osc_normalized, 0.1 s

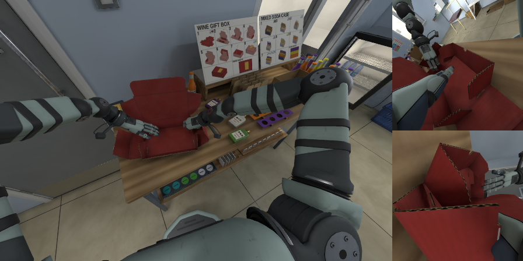R 544 -130 848, 52 -17 -83, 15 98 -10, 4, tips 18 39 102, 18 48 103, 3 62 106, -10 62 102. L 526 130 879, 2 11 -99, 8 99 11, 22, tips 46 -87 63, 22 -120 81, 3 -124 91, -15 -121 82. Base. Camera 125 -21 1367, 59 -17 -79, -28 -96 0

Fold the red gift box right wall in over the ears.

[0.000, 0.000, 0.000, 0.000, 0.000, 0.000, 1.00, 0.000, 0.000, 0.000, 0.000, 0.000, 0.000, 0.000, 0.000, 0.000, 0.000, 0.000, 0.000, -0.037, 0.006, -0.003, -0.103, 0.012, 0.000, 0.39, 0.000, 0.000, 0.000, 0.000, 0.000, 0.000, -0.001, -0.009, -0.006, 0.000, 0.000, 0.000, 0.000, 0.000, 0.000]
